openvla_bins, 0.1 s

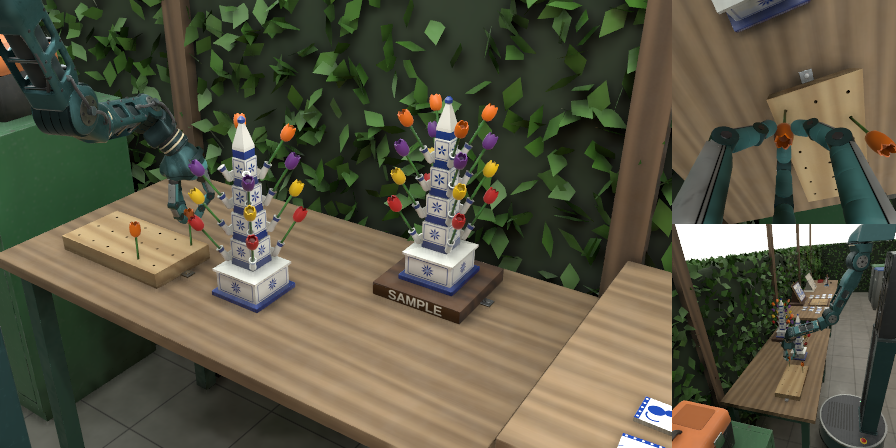R -323 -23 1659, 1 89 45, -99 6 -9, 21, tips 0 -19 153, 16 9 153, -16 9 153. Base. Camera 836, -1 -89 -45

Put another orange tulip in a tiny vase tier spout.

128 128 128 128 128 128 9 128 131 127 124 125 126 131 126 127 128 128 128
